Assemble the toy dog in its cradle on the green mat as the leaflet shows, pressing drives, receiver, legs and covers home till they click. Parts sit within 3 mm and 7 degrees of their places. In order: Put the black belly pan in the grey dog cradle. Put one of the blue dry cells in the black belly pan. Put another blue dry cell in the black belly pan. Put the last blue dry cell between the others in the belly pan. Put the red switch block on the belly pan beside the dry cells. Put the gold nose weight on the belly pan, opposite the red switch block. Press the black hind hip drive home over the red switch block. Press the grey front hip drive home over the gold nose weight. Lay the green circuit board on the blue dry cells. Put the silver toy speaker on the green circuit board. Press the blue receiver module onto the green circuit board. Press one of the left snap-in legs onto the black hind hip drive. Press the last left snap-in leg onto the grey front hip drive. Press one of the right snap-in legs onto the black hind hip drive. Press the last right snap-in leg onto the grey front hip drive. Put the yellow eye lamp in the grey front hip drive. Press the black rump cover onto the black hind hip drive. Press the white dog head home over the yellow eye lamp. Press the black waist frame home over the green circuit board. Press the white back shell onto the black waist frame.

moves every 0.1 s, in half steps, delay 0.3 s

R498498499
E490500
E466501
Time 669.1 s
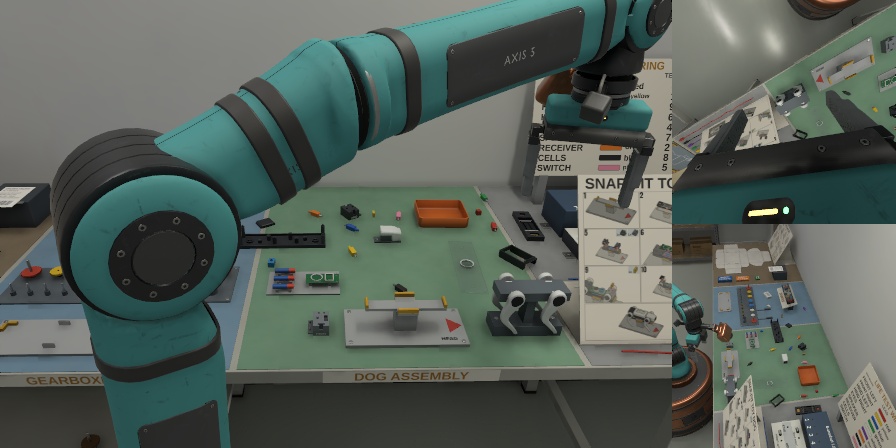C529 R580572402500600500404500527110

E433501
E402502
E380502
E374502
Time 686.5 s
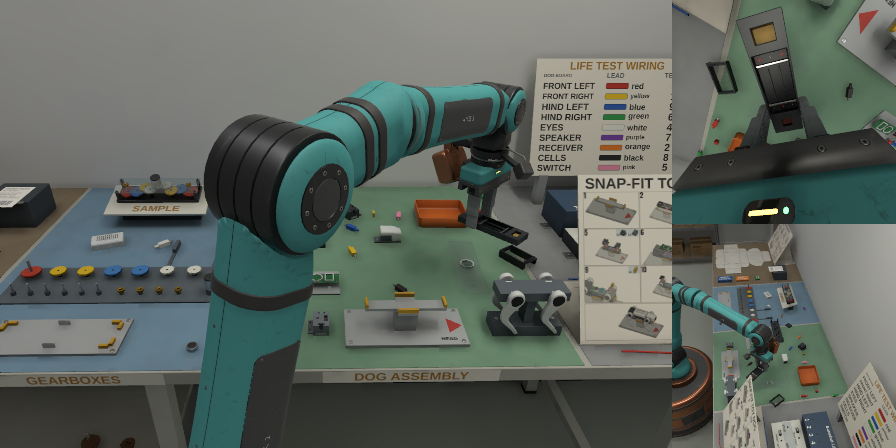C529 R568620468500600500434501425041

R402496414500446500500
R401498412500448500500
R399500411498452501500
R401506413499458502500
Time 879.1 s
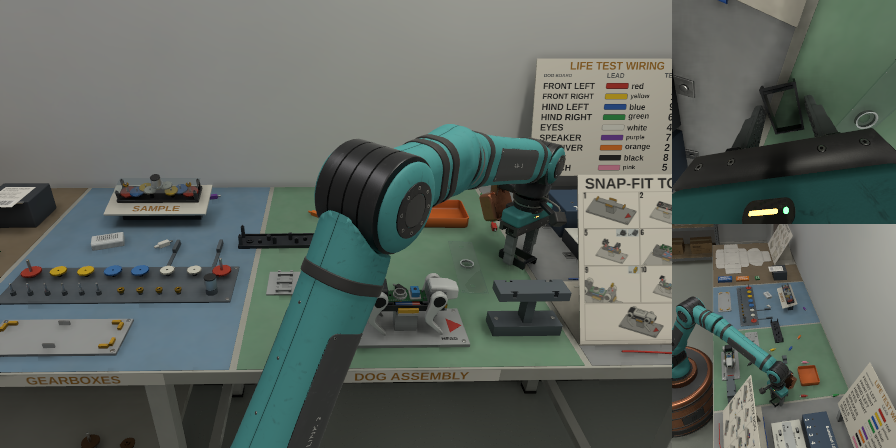C529 R602652488500600500418500443041

R498498499500500500496
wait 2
R497484501
R497468498
R493438495
R488414489
R469394474
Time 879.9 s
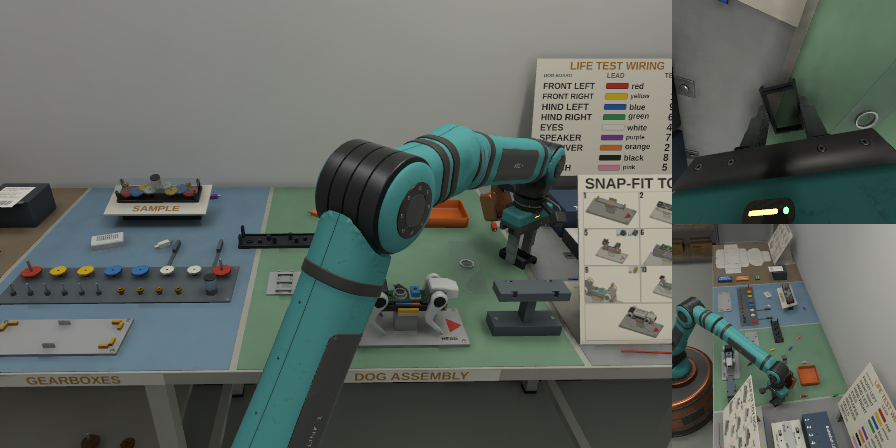C529 R602651488500600500418500443042

R449386458500498500500
R427396440500490500500
R414414431500480500500
R407438423500468500500
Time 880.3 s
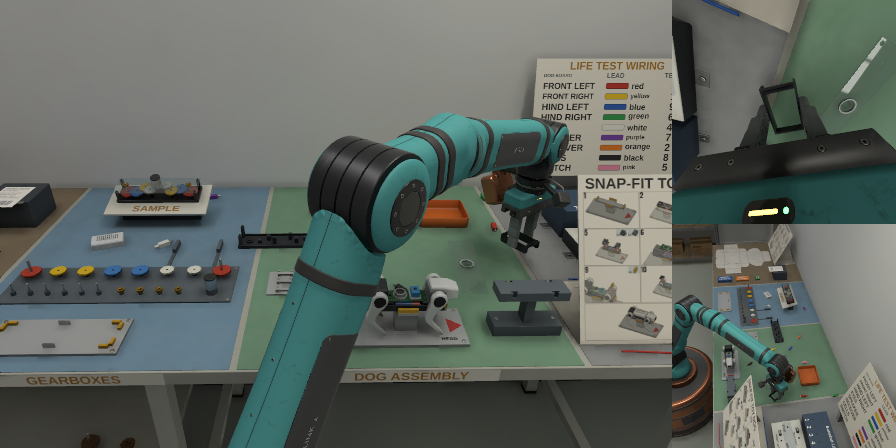C529 R599636486500600500418500443042

R405458421500462500500
R405476420499456502500
R405488423499454501500
R406494423498452501500
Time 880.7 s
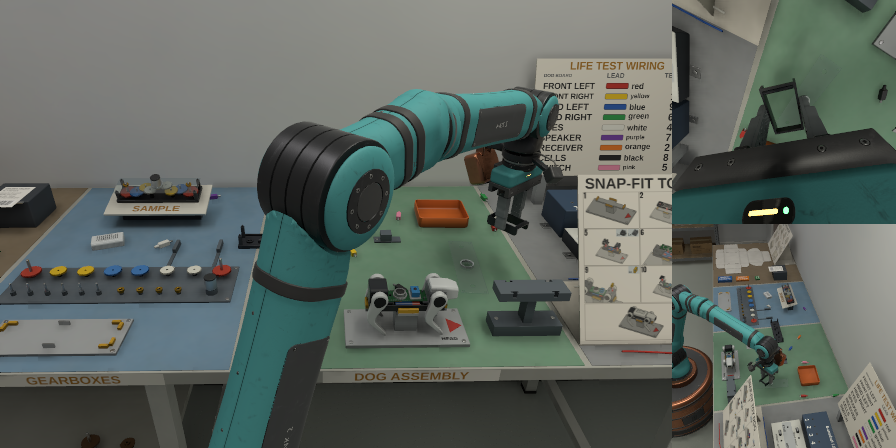C529 R584622473500600501426501432042

R407496423500450500500
R407496422500450500500
R407498423500450500500
R406498423498452501500
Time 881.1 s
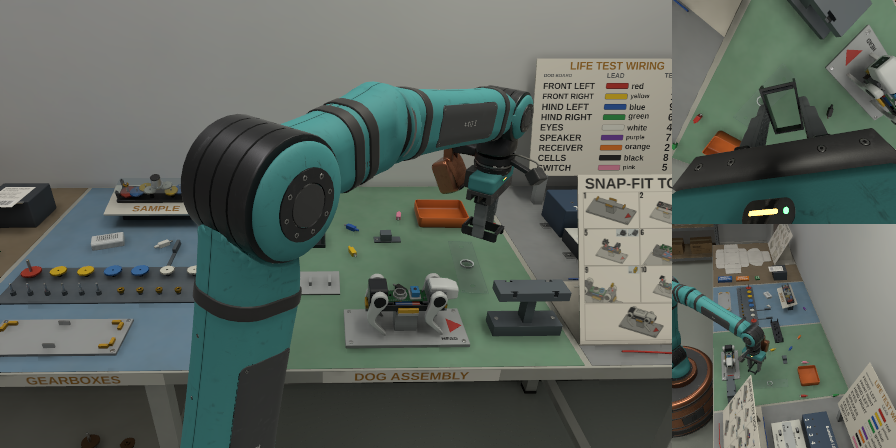C529 R567620459500600500449500414042

R406498422498454501500
R408496423498458500500
R413498426500464502500
R424502436500472502500
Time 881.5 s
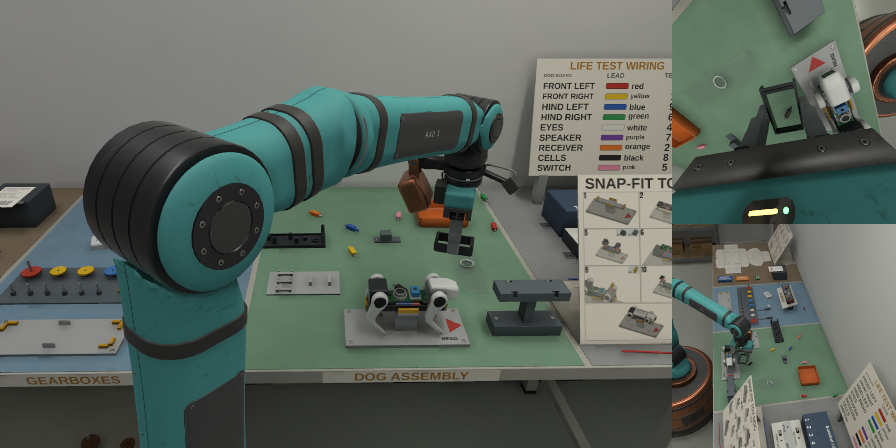C529 R551620445500600500478500402042

R437510447500480502500
R459516465
R478520482
R492514492
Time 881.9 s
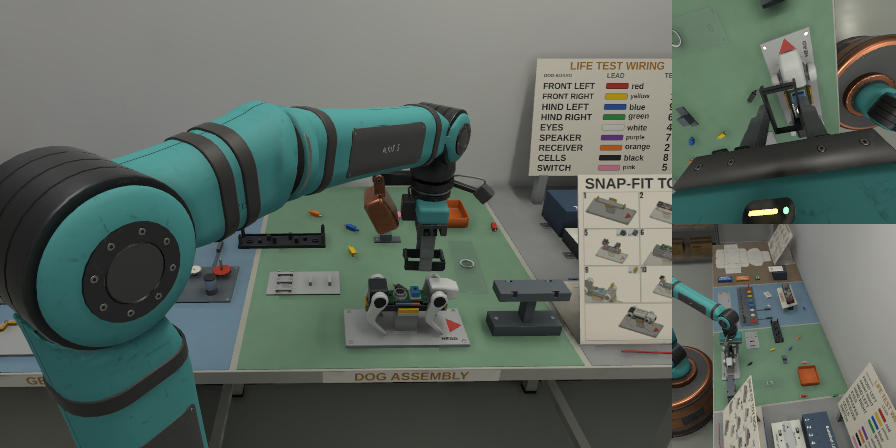C529 R536620433500600501500501400042

R496506498
hold
R498498498
hold
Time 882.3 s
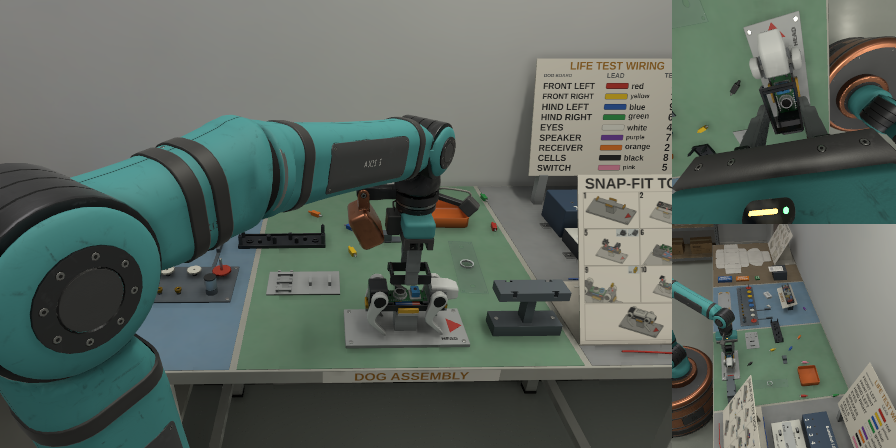C529 R532624429499600500503500400042

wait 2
R500504498500500498490
R500510498
R500518498
R498524498500498500500
R498522498
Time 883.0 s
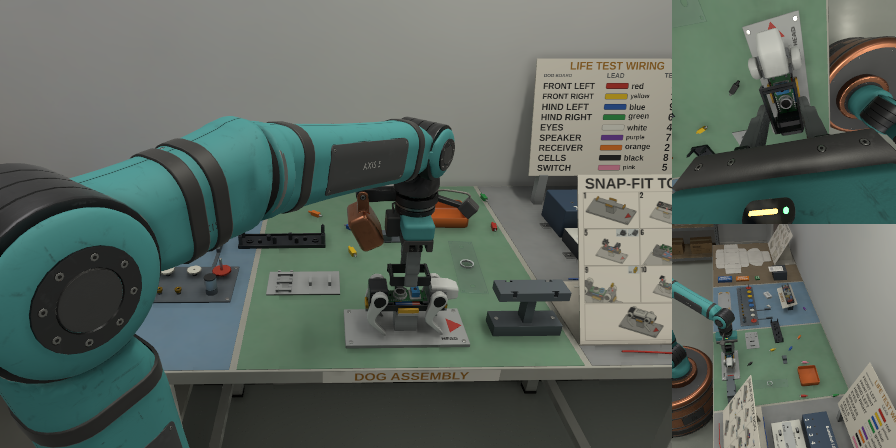C529 R532625429500600500503500400041

R498518498
R500516498
R500516498
R500516500
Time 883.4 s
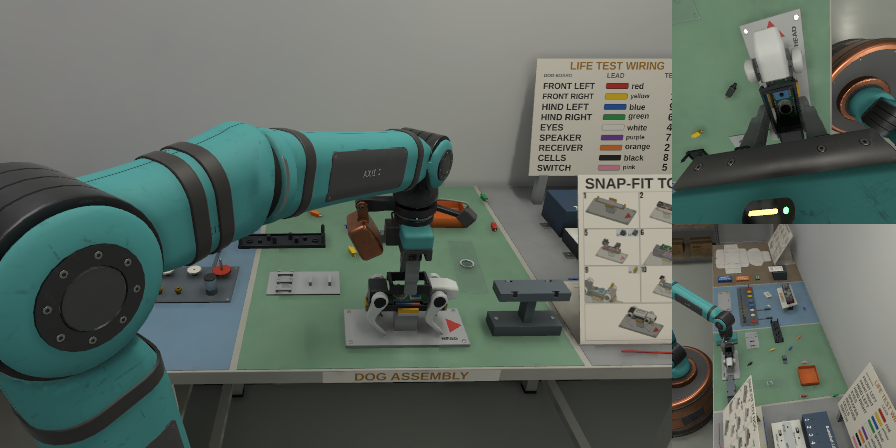C529 R532629429500600500504500400041

R498514500
R498514498
R498514498
R498514498
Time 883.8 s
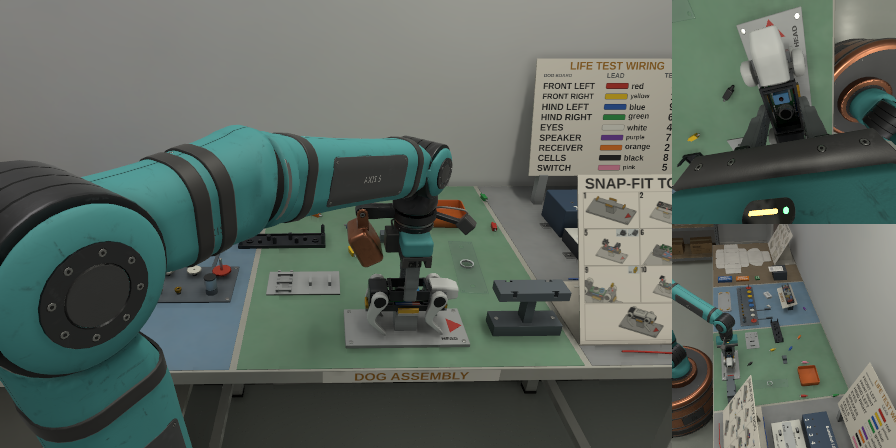C529 R532632429500600500504500400041

R500516500
R500518498
R500522498
hold
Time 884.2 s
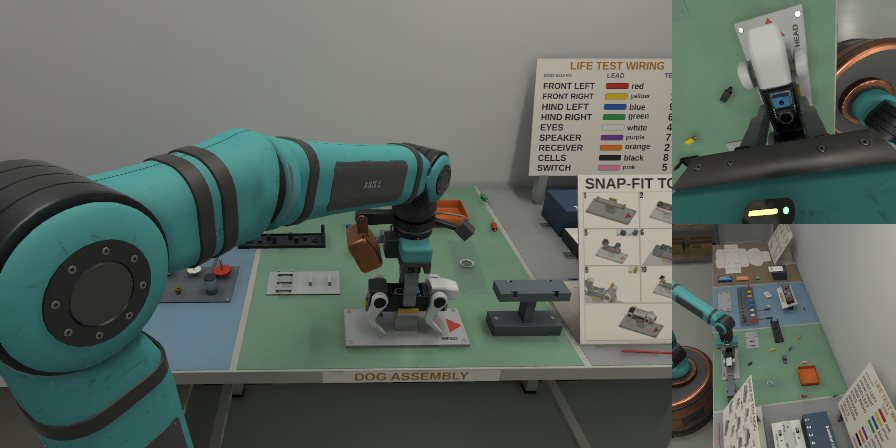C529 R532634429500600500504500400041

hold
R498510500
R498500500
R498498498
hold
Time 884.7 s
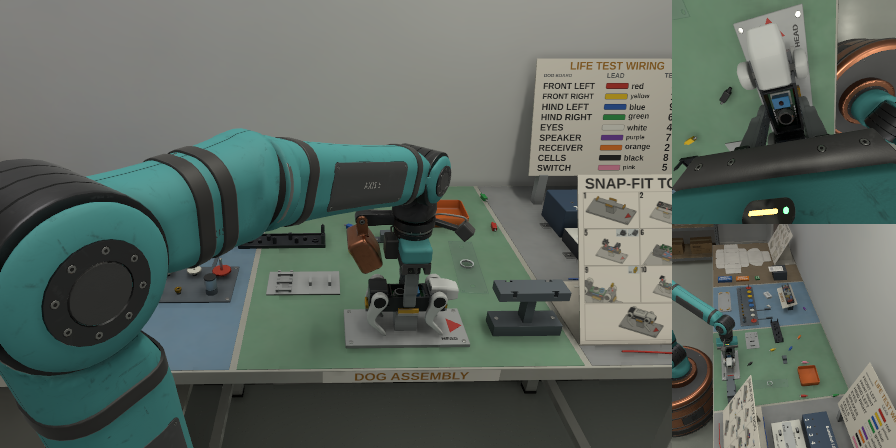C529 R532634429500600500504500400041

hold
R498498498500500500510
R498498498500500500509
hold
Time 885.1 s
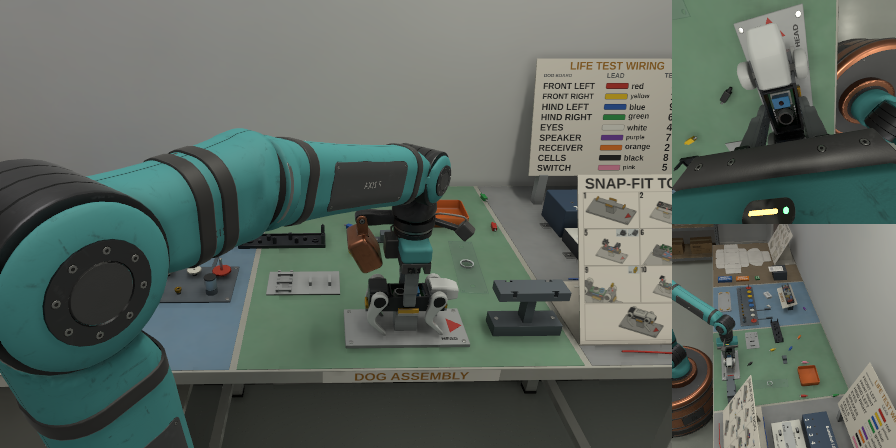C529 R532634429500600500504500400041

hold
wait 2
R500484498500500500507
R498466500
R490438504
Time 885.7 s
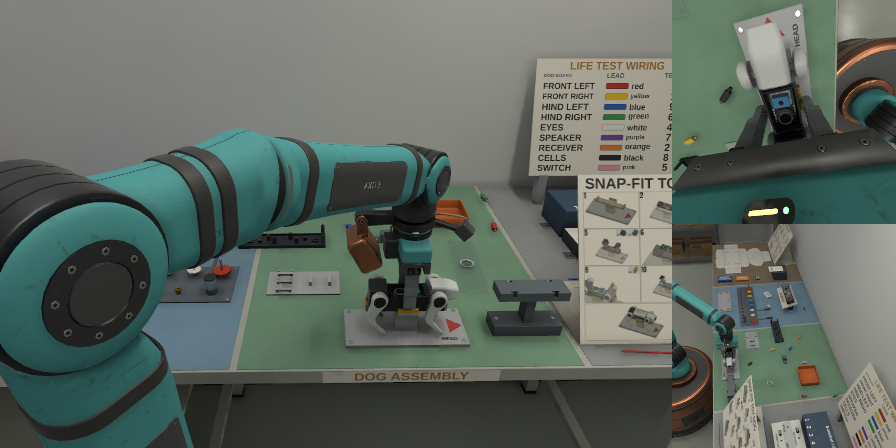C529 R532634429500600500504500400050

R474422509
R435434526500498500500
R394462544
R366486556500496500500
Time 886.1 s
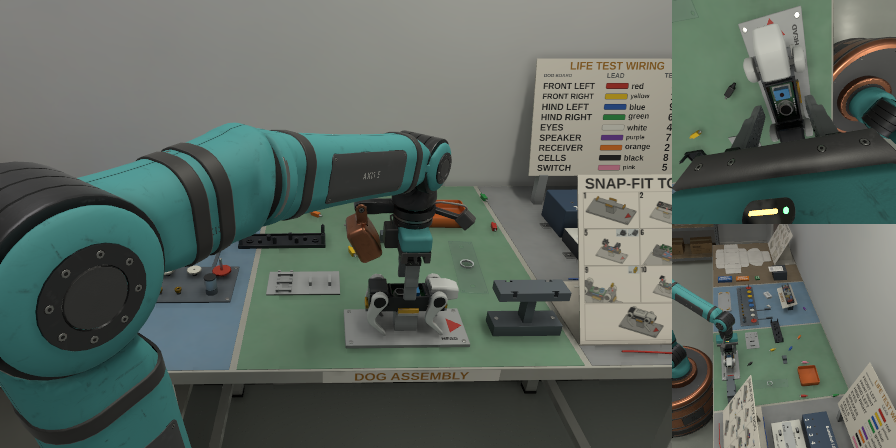C529 R530626430500600500504500400057

R357496562500494500500
R355498561500492502500
R356500561500492502500
R355500562502492502500
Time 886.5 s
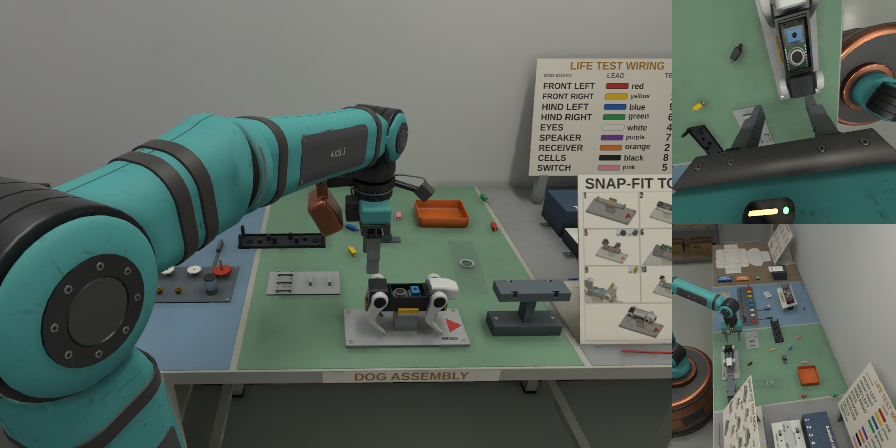C529 R509621439501600500506500400057

R356500562502490502500
R355498562502490502500
R356498562500490502500
R355500562500490502500
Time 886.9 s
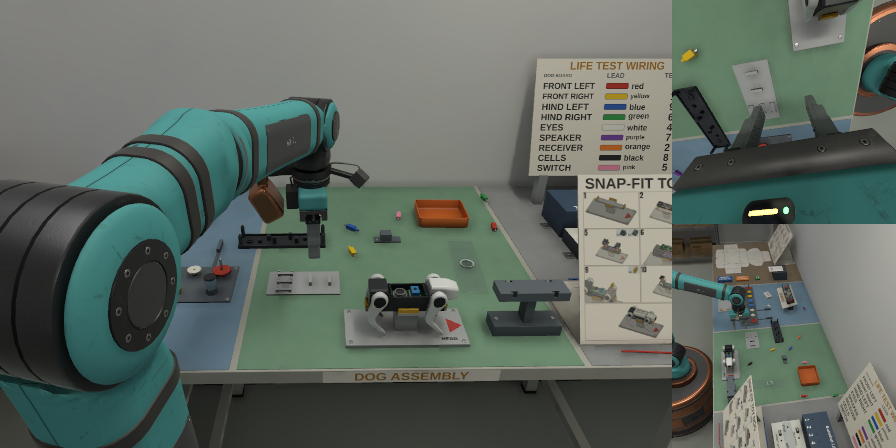C529 R484621451501600500511499401057

R356500560502490502500
R355500560502490502500
R355498560502490502500
R356500562502490502500
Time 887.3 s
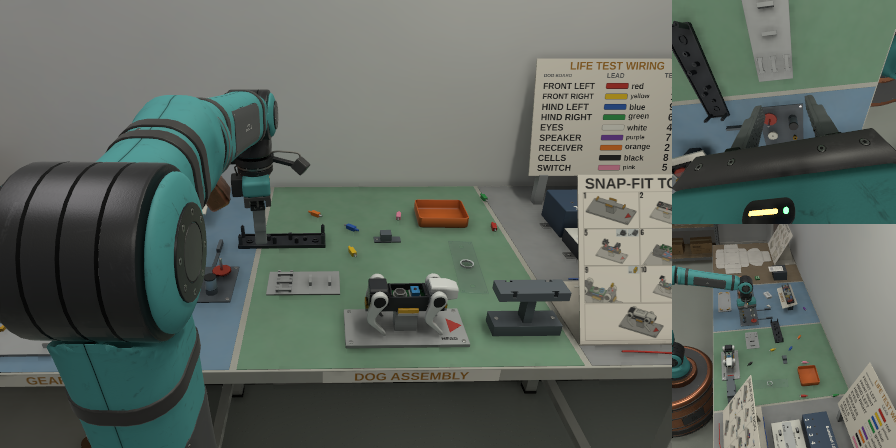C529 R458621462501600499517499401057

R356500562502490502500
R357500562502490502500
R356498562500490502500
R356500562500490502500
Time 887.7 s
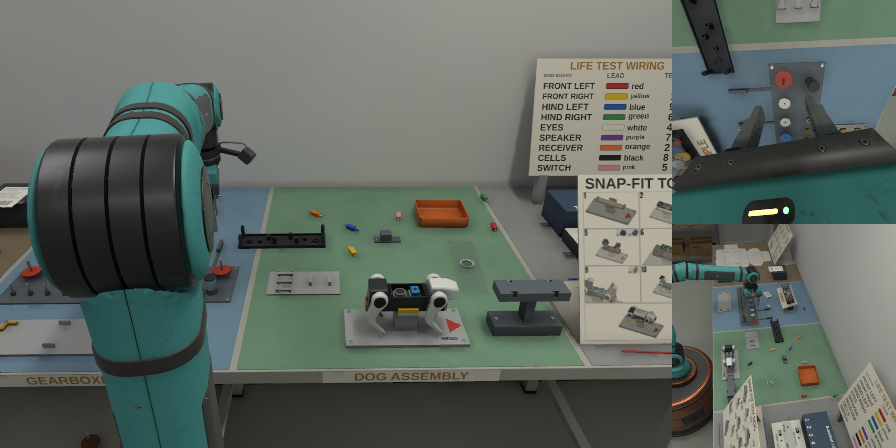C529 R432621473501600500523500403057

R357500562499492502500
R358500561501492502500
R358502562501492502500
R361516561501494503500
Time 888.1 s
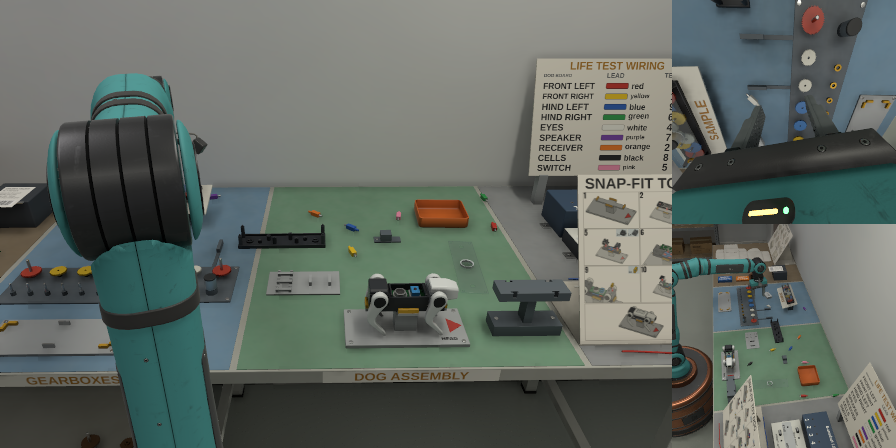C529 R406621485501600499529499404057

R365534559501494503500
R381560552
R400578544
R432586531
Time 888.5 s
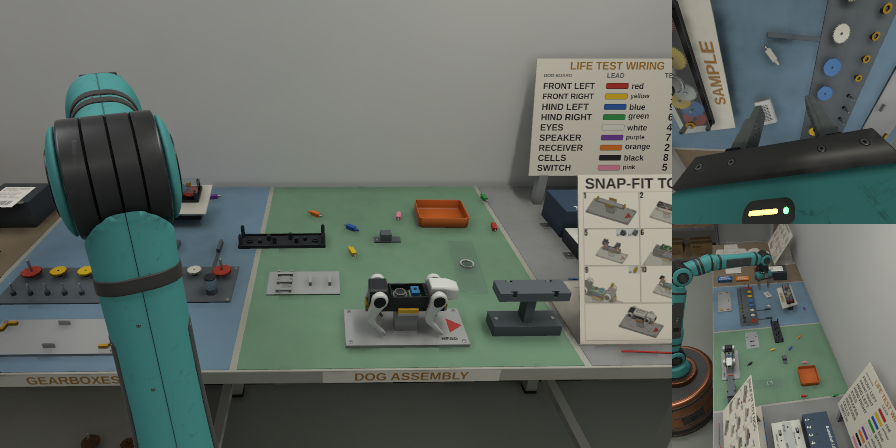C529 R381623496501600500533500405057

R460582517
R483562507
R494544500500498500500
R498522499
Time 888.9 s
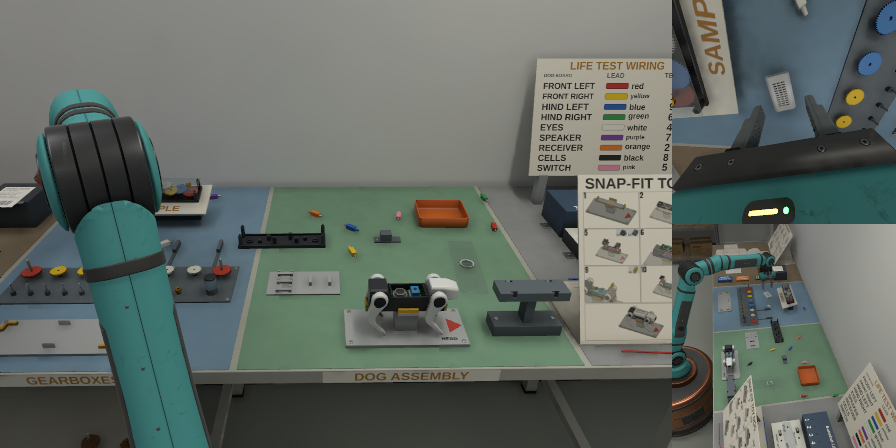C529 R366638502500600500533500406057

hold
hold
hold
hold
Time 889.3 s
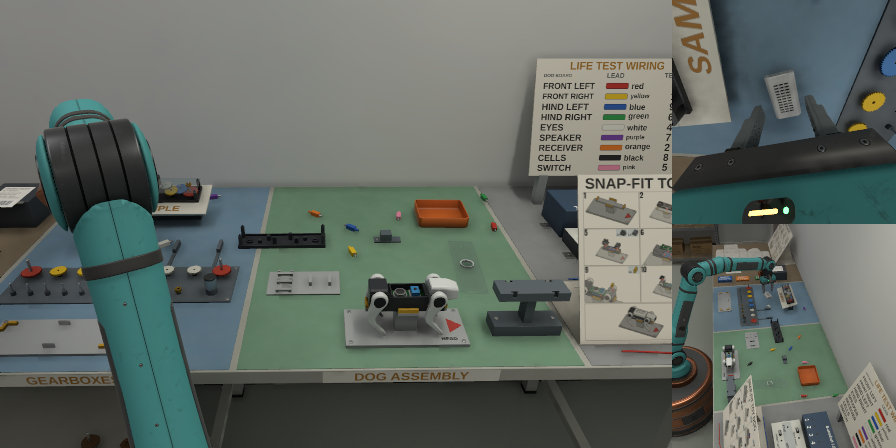C529 R365644503501600500534499406057

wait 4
R505498498
hold
hold
R501496496
hold
hold
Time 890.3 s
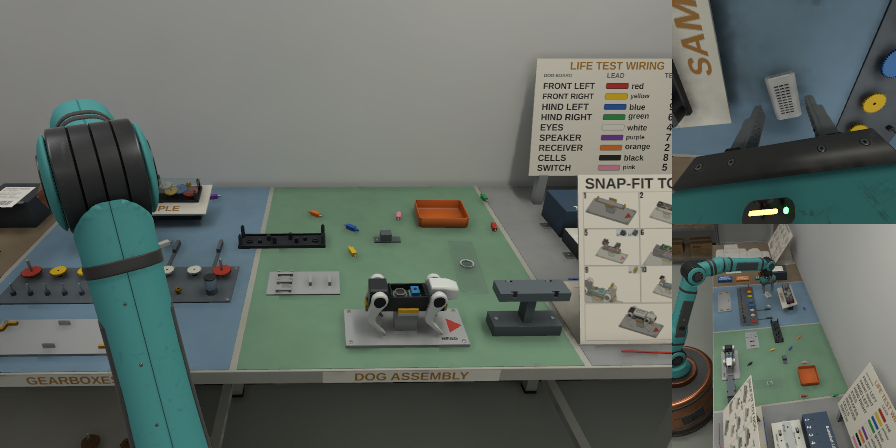C529 R366644503500600500534500406057

R503506497
R503516497
R503528497
R503534497
R503532499
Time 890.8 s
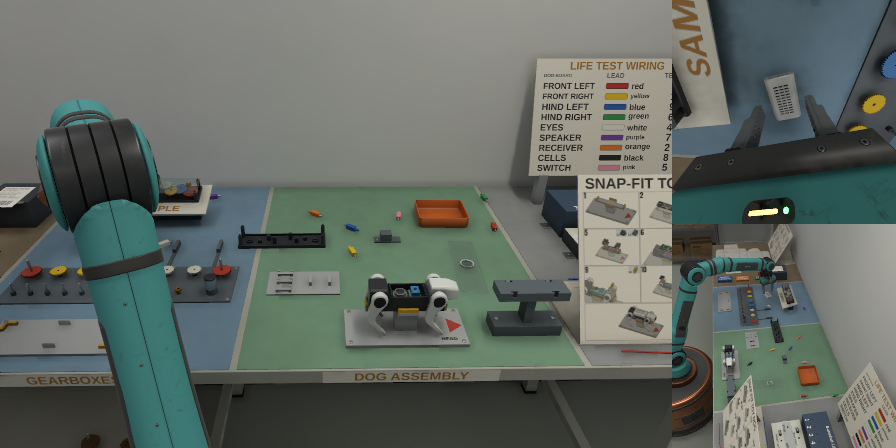C529 R366646502500600500534500406057

R501524498
R501512498
hold
hold
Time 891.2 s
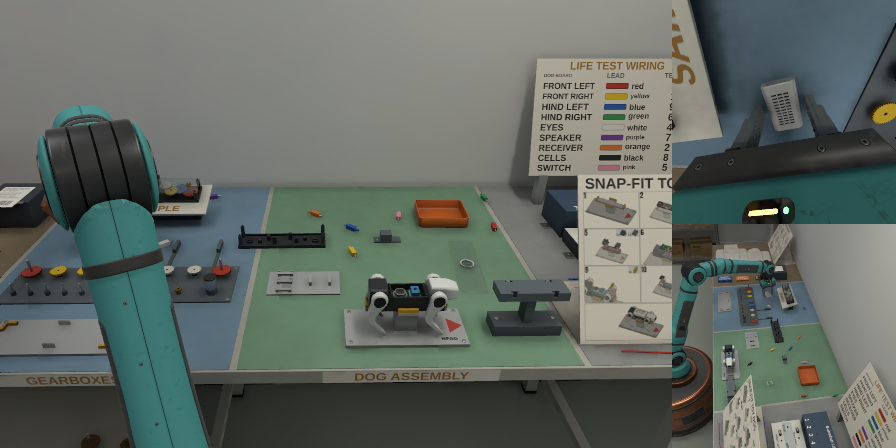C529 R366652502501600500534500406057

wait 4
R501496498502500501483
hold
hold
hold
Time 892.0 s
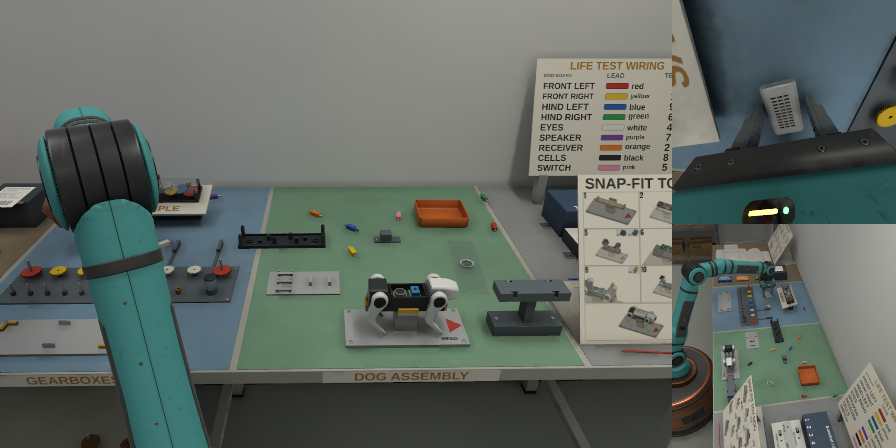C529 R366652502500600500534500406057

R501498496500500500497
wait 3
R501484498
R503466499
R508434496
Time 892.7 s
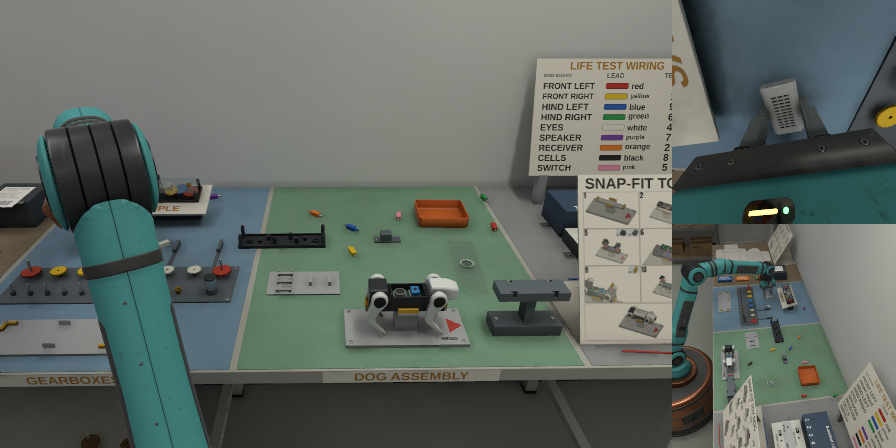C529 R366652502500600500534500406042

R516410491
R539390480
R565384468500502500500
R594396458
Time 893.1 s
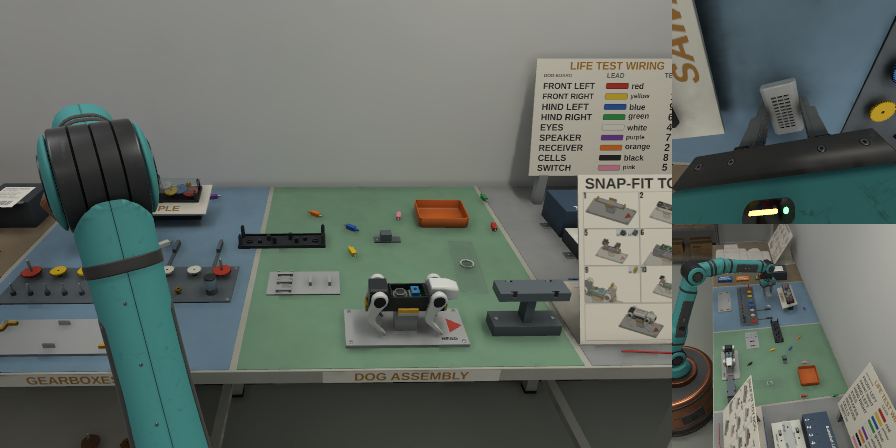C529 R367646502500600500534500406042

R614416450500504500500
R627444443498504499500
R634464439498506499500
R639482436498508499500
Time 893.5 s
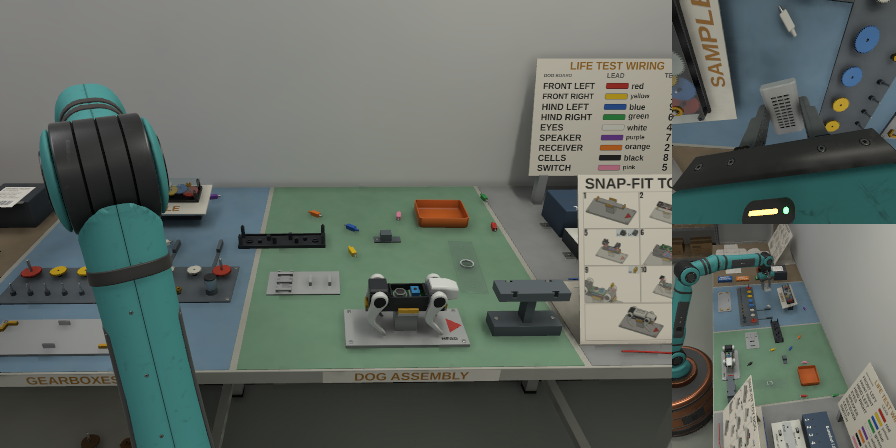C529 R379626497500600501534501406042

R642490436501508498500
R642496437501508498500
R641498437501508498500
R642500436501510498500
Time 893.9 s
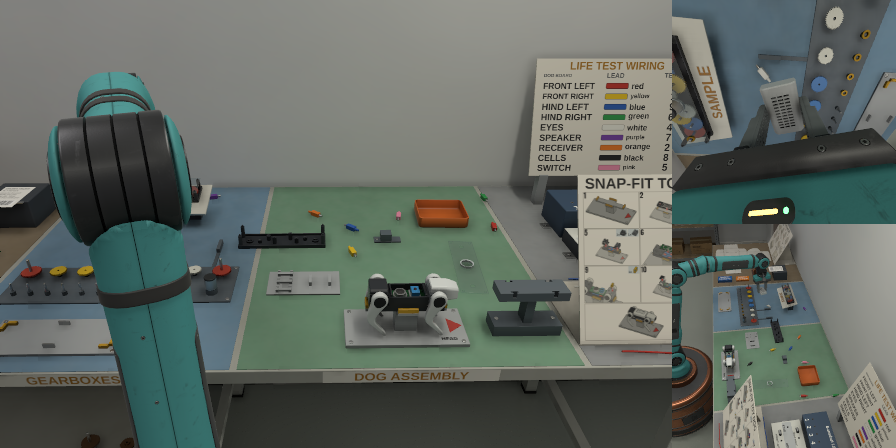C529 R403620486499600500530500405042

R643498436501510498500
R643498437499510498500
R641498436499510498500
R642500437500510498500
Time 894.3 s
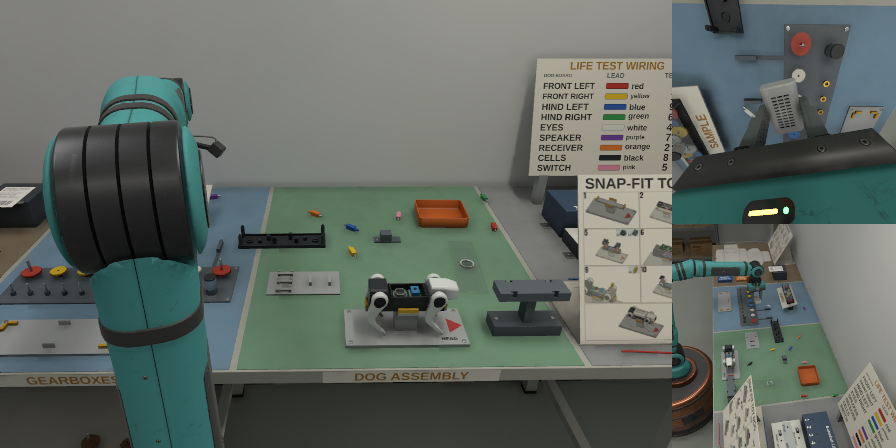C529 R428620475500600501525501403042

R641498436500510498500
R641498436500510498500
R642500437498510498500
R643500437500510498500
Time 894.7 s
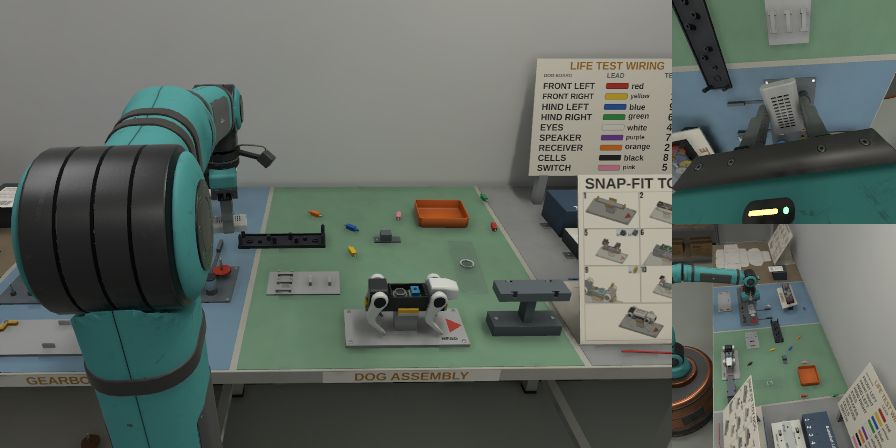C529 R454620464500600501519501402042

R643500437500510498500
R642498437500510498500
R643498437498510498500
R642498437498508498500
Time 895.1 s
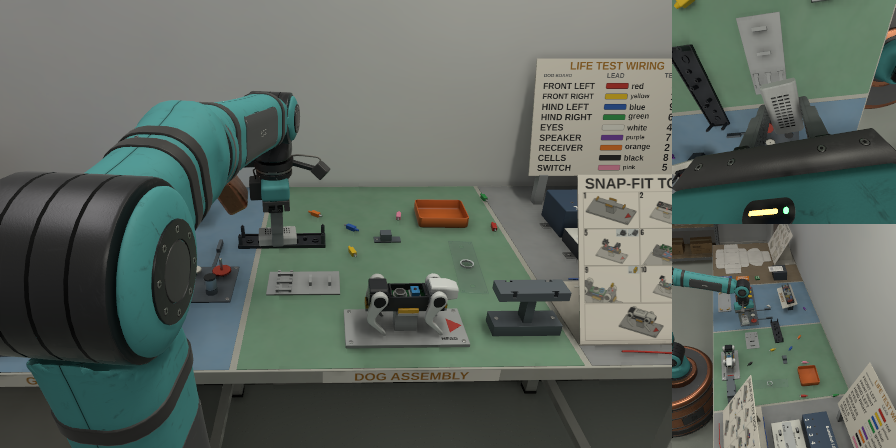C529 R479620452499600501513501401042

R640500439498508498500
R635500441
R628500443498506496500
R611502451
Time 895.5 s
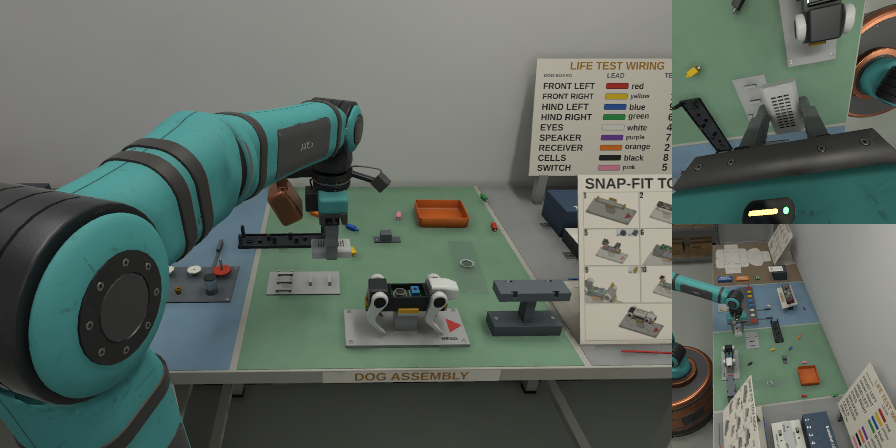C529 R504620441499600501507501400042

R590506461500504496500
R559512475500502498500
R533518485
R514514493
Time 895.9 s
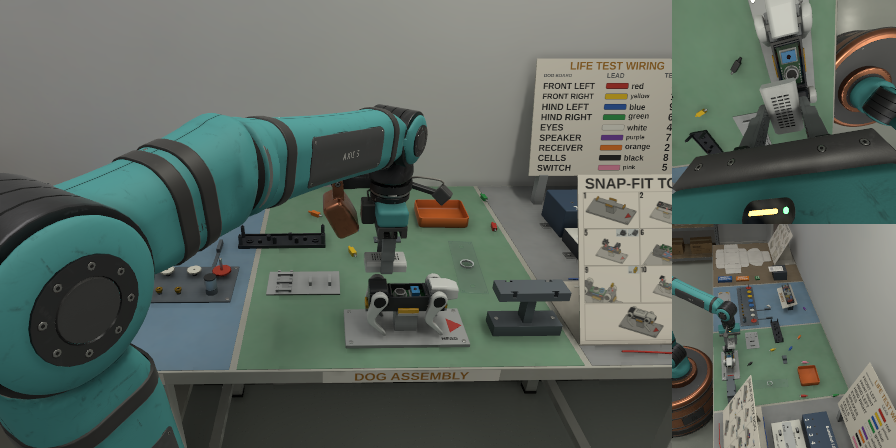C529 R526621432499600500504500400042

hold
hold
hold
R498498500
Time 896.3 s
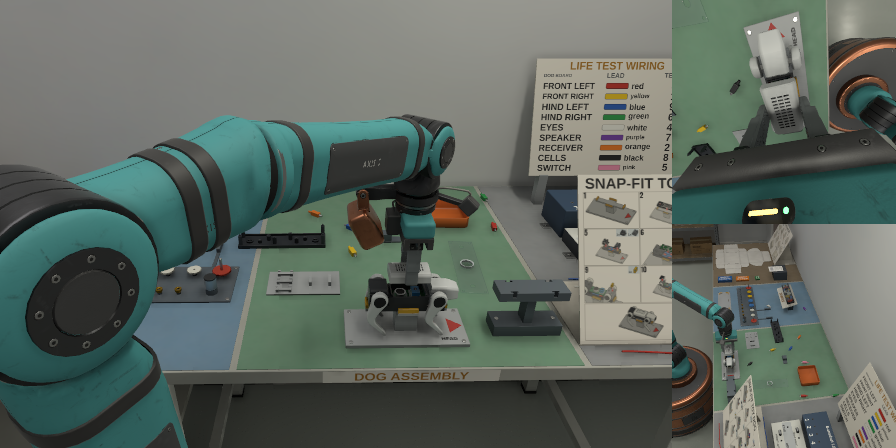C529 R532623429500600500504500400042

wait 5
R498498498
R496500498
hold
hold
hold
R500502500500500500490
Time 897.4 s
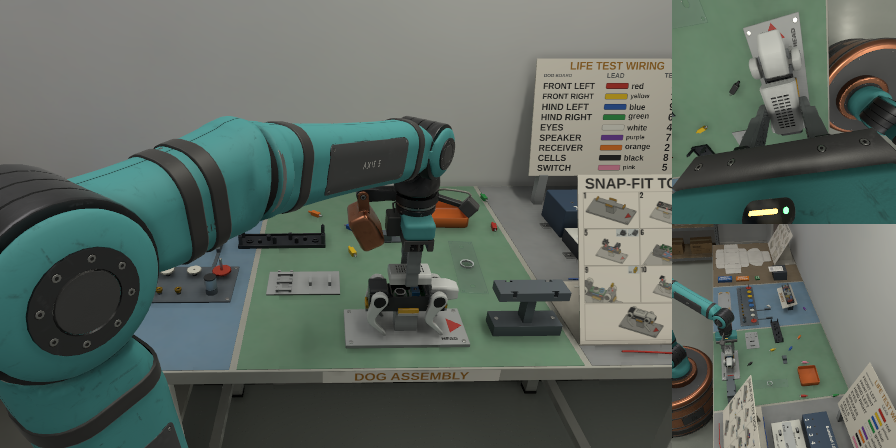C529 R532624429500600500503500400042

R500508500
R500516500
R498520498
R498518498
R498516498
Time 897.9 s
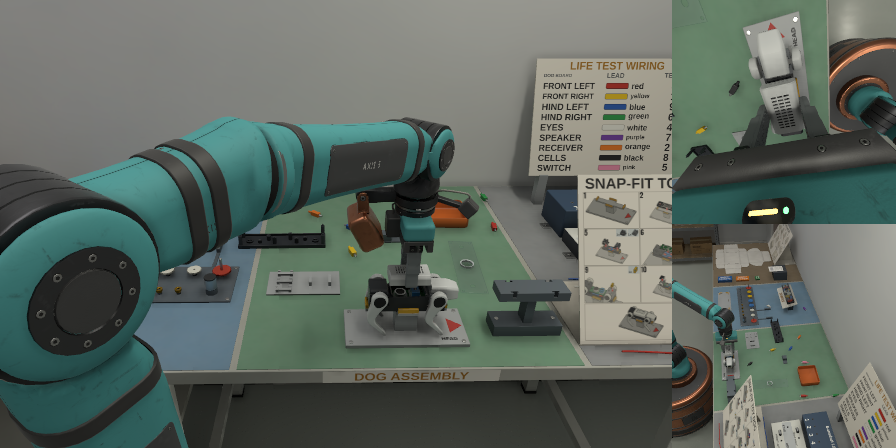C529 R532625429500600500503500400042

R498514500
R500516500
R500516498
R500516498
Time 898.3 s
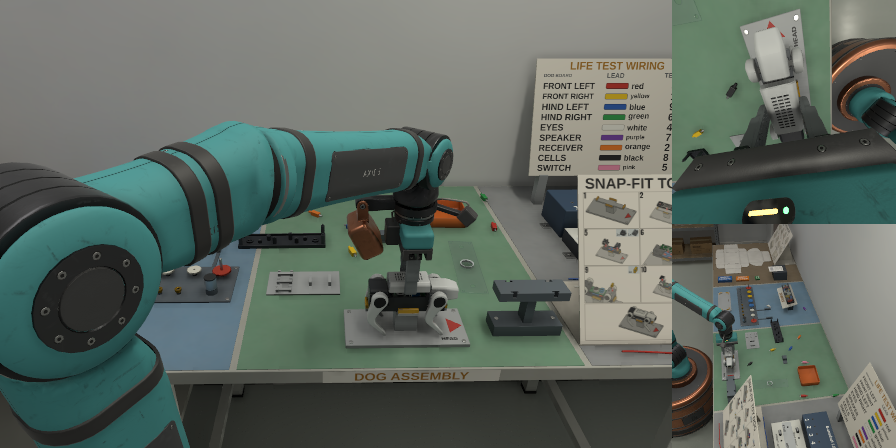C529 R532628429500600500503500400042

R498518498
R498522498
R498524498
R500520500
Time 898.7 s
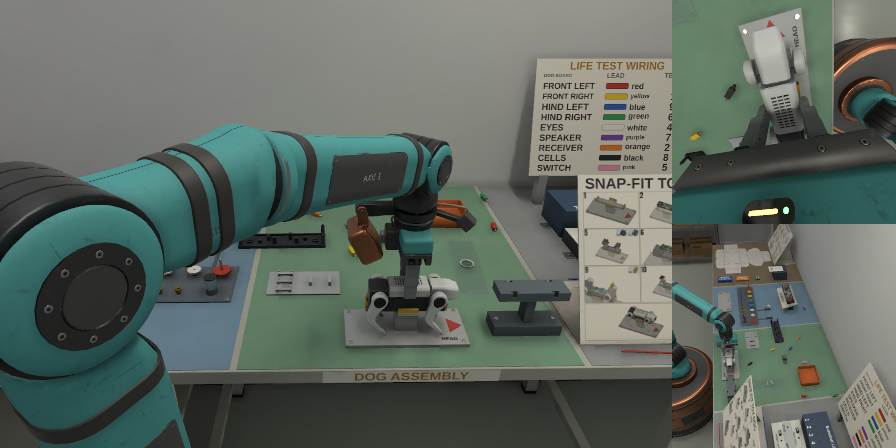C529 R532630429500600501503501400042

R500510498
R500500498
R498498498
hold
